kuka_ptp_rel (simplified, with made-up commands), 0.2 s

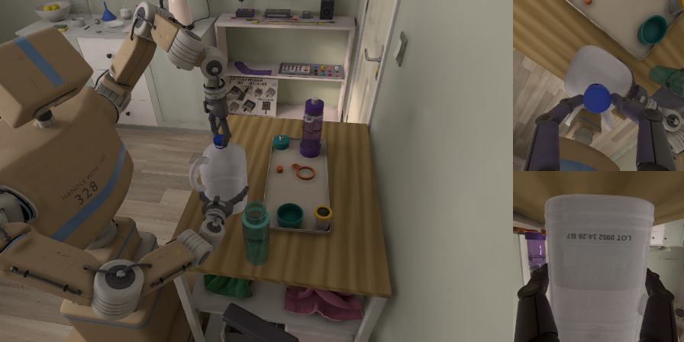R joints 75 11 -100 74 -4 28 -23, 414 143 87, -9 97 -21, -100 -9 0, 126, tips 0 -75 145, 0 71 147. L joints 147 8 -127 84 -72 55 -75, 415 179 261, 0 0 -100, 63 -78 0, 36, tips 0 24 145, 0 -28 146. Torso joints 393. Base. Camera 658 -609 847, -13 74 -66, 99 15 -3

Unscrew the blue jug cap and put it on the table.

R: PTP_REL {A1 -0.03, A2 -0.01, A3 -0.01, A4 -0.07, A5 0.01, A6 0.05, A7 -0.01}
R: GRIP(114.4)
L: PTP_REL {A1 -0.03, A2 -0.07, A3 -0.19, A4 -0.22, A5 -0.08, A6 0.12, A7 23.34}
L: GRIP(21.0)
